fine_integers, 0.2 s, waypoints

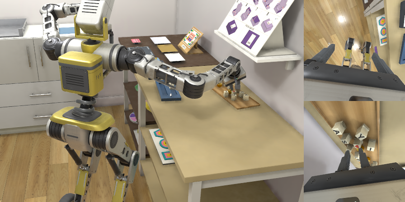R 377 -629 65, 61 -5 -79, -47 78 -41, 26. L 323 111 210, 0 0 -100, 0 -100 0, 110. Base. Camera -1329 -827 792, 84 32 -44, 36 -93 1
37702,-62924,6530,-8126,23824,-3377,2586,32294,11057,20986,31405,32,1,11000,0,0,0

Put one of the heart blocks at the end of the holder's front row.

37779,-62966,5686,-8204,24543,-2584,2586,32293,11054,20983,31405,30,-1,11000,-10,3,0
